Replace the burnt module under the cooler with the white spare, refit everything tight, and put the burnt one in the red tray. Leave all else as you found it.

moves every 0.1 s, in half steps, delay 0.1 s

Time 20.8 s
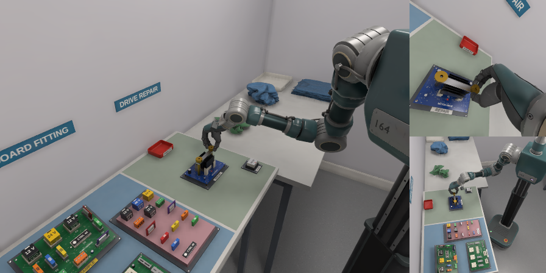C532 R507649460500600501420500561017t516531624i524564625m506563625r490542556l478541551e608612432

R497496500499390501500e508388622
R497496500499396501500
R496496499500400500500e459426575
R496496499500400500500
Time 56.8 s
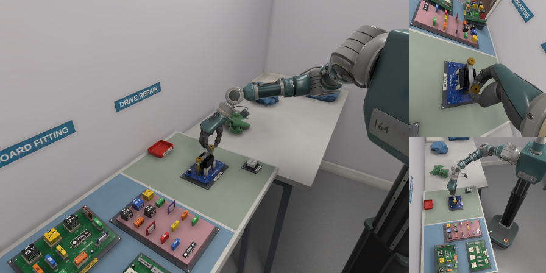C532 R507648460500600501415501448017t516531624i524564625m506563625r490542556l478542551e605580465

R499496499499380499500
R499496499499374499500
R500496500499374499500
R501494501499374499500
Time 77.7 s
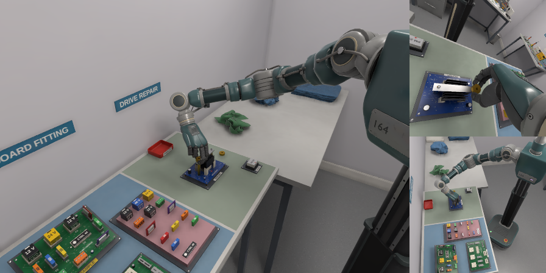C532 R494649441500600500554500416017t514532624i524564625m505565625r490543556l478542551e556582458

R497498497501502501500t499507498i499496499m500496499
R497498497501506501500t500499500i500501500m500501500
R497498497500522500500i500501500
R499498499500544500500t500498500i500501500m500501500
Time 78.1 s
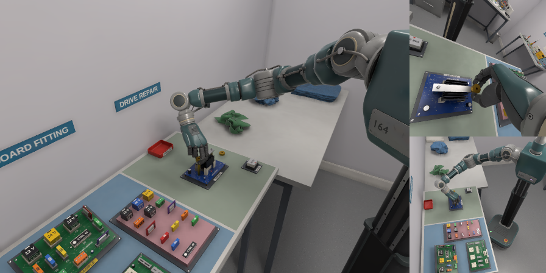C532 R494649441500600500552500415020t515531624i525566625m505566626r490543556l478542551e556582459

R501500499500572500500t500498500i500501500m500502500
R504498499500600503500t500496500i500503500m500504500
R504498499500616503500t500495500i499504500r500498503l501498502
R504496499499622501500t500495500i499503500r500498506l500499503
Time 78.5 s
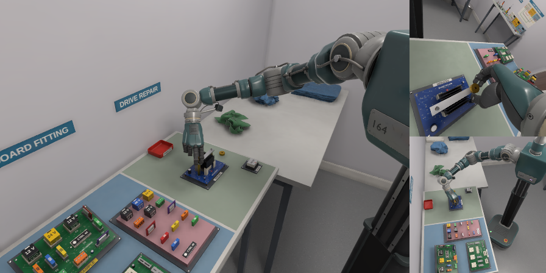C532 R494649441500600500498500400026t515527624i525569626m505569625r490543556l478542551e566580463

R503496500499614501500i499500500m501501500r500498506l501498505e595494516
R501498499500602500500r500500502
R503498497501592501500r500500502l500500502e566500502
R501500496500588503500r500500502l500500502e564528485
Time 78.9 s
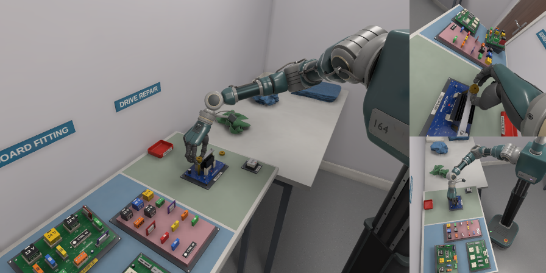C532 R494649441501600500429500429031t514524624i524570626m506570625r490541562l479540556e585578468

R503500497499588501500e560554466
R503500497499590501500r500500502l500500502
R503498497500596500500r500500502e541598425
R503500497500600500500
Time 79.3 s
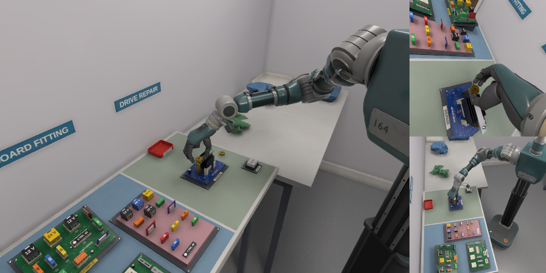C532 R494649441499600499401499484031t514524624i524570626m506571625r490541564l478540558e597586462

R501500496500610500500l501500501
R500502497501616499500
R500502494501622499500l501499501
R500502494500624497500
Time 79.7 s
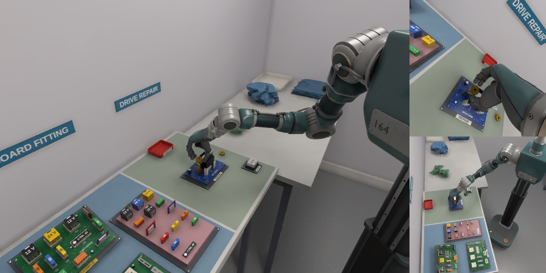C532 R494649441499600499418499557031t514524624i524570626m506571625r490541566l479540559e599609440

R501502493500624497500
R500502494500622497500e390530395
R501502493500612497500
R501500493500598497500e403498441
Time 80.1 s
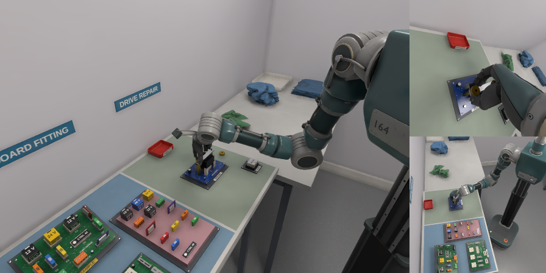C532 R494649441498600499490500600031t514524624i524570626m506571626r490541566l479539560e581621415

R501500493500564497500
R501498496500530497500
hold
R503498497500500500500
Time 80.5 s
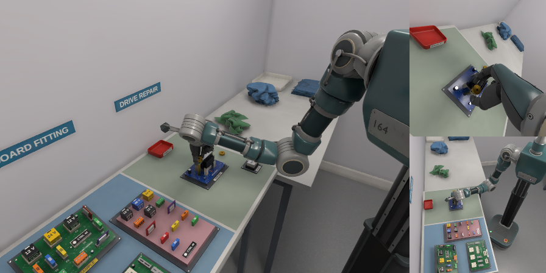C532 R494649440500600500528500596031t514524624i524570626m506571625r490541566l479539560e568621407

R503498497
hold
Rt501501501i500498500m500498500
Rt501504501i500494500m500495500
R504498499500500497500t500505500m500495500
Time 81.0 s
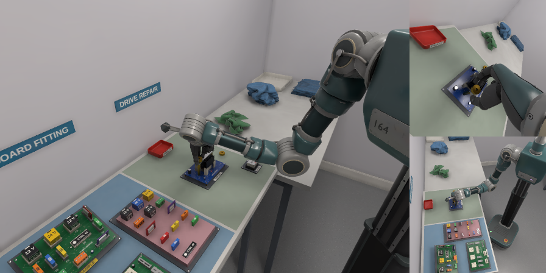C532 R494649440499600500528500596031t515524624i524569626m506570625r490541566l479539560e568621406

Rt500506500i500494500m500494500
R504498499t500506500i500494500m500494500
R504498499t500500499i500499500m500494500
Rt501506498i499496498m500497498l500500499
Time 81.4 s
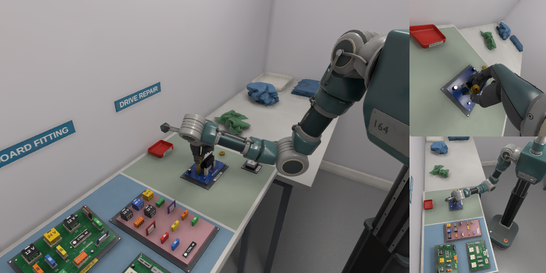C532 R494649440501600500528500596020t515528625i524564626m506564626r490541566l479539560e568621407

Rt501514496i499493497m499495497r500500498l500500498
Rt502521494i498490497m499493496r500500497l501500497
Rr500500497
R504496499501498501500i498490497m500492497r500500497l501500497
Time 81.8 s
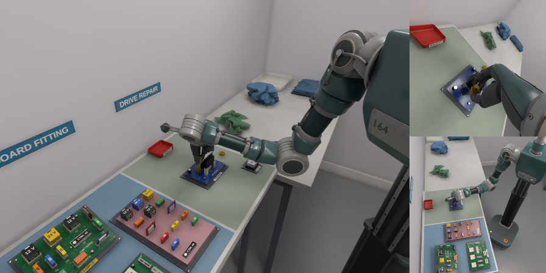C532 R494649440501600500528500596018t515529624i524563625m506563625r490540564l479539558e568621407

R503498500500482500500r500500497e517500520
R503498500500458500500t501518494i498489497r500500497l500500498
R503496500500424500500r500500497l500500498
R503498503499396501500e594488581
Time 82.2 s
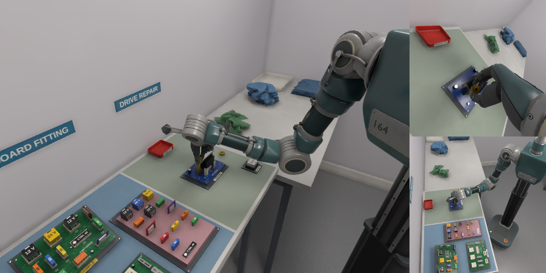C532 R494649440501600500515500599017t516530624i524563626m506562625r490540560l479539555e572621410

R503498503499382501500r500501497l500501498
R501496501500378500500
R501498501500376500500e584432625
R501498501499376501500t499519494r499501499l500501499
